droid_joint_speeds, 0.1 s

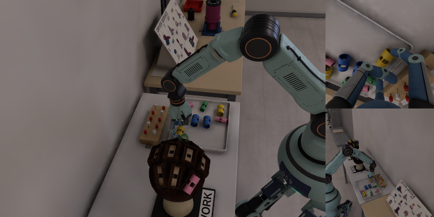R joints 47 30 97 9 53 -11, 312 -356 2, -10 9 -99, 74 -66 -13, 51, tips 0 29 102, 31 19 147, -31 17 146. Torso joints 152. Base. Camera 738 389 867, -31 -69 -65, -89 46 -5

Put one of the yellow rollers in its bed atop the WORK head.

[0.02, -0.10, -0.03, -0.02, 0.14, 0.01, 0.75, 0.000, 0.000, 0.000, 0.000, 0.000, 0.000, 0.000, 0.000, 0.000, 0.000, 0.000, 0.000, 0.00]
